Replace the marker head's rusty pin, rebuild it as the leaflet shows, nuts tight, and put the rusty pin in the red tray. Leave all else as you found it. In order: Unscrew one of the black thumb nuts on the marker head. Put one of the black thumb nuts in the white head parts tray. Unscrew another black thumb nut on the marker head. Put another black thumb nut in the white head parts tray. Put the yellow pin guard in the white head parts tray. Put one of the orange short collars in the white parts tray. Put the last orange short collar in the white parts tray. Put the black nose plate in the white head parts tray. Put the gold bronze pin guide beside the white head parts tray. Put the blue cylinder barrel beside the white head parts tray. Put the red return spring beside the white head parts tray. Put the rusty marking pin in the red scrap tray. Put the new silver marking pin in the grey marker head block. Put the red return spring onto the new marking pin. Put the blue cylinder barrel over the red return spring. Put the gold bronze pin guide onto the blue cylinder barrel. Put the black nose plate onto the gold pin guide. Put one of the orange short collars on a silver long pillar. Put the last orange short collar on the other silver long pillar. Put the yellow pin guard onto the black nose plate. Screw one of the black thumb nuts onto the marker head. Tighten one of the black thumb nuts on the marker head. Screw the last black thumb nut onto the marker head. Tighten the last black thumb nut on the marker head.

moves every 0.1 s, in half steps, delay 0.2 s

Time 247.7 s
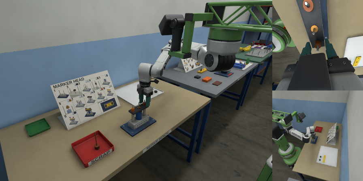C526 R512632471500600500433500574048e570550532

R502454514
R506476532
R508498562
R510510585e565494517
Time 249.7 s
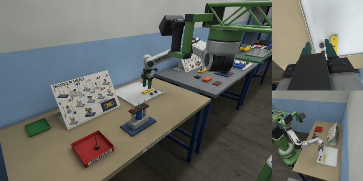C526 R523646559500600499433500574048e600557537

R509552588e458540495
R509556579
R505550555
R501542528
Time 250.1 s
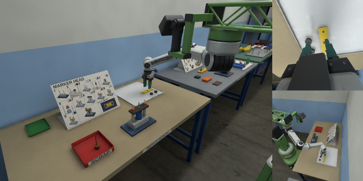C526 R525657579500600499433500574048e593566536

R498520510
R499506503
R500500500
hold
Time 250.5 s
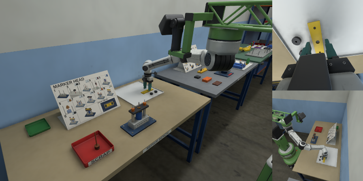C526 R526662582500600500433500574048e589571535

hold
R502508499
R502516499
R500520500
R500518500
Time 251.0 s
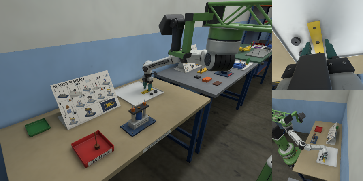C526 R526665582500600500433500574048e589572534

R500512500
hold
hold
hold
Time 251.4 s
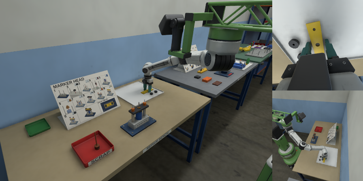C526 R526667582500600500433500574048e588574534

R499498498500500500460
R499498498500500500460
R500500500500500500460
hold
hold
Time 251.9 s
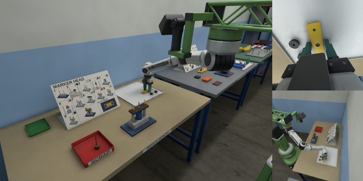C526 R526667582500600500433500574048e588574534

R500498500500500500461
hold
hold
R502490499
R502474499
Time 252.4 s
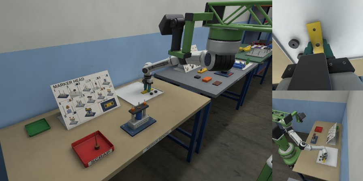C526 R526667582500600500433500574035e588574534

R499458487e517466510
R492448468
R491442445
R485442421
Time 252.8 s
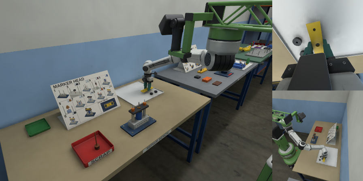C526 R525658578500600500433500574035e592568535

R483446407e527452508
R482452401
R483456398
R482458394
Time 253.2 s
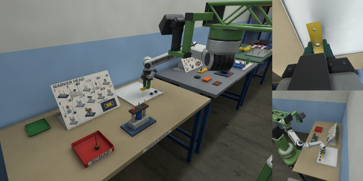C526 R521647559500600501433499574035e599558537

R480458395e496468502
R480460395
R480462395
R480462395
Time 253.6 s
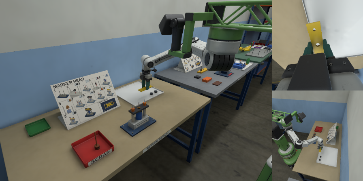C526 R517639537500600500433499574035e599552537

R480464395e471478498
R479464393e463476497
R479466393e454480494
R479468393e451484493
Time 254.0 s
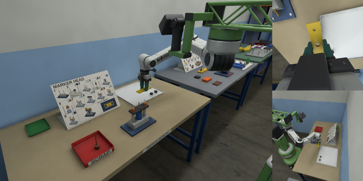C526 R514632517500600500433500574035e594547537

R482468394e445484489
R481470393
R481470393
R481474393
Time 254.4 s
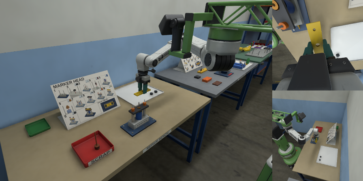C526 R509625495500600500433500574035e582544535

R481478393
R479482393e418490469
R484490409e427494469
R489500437
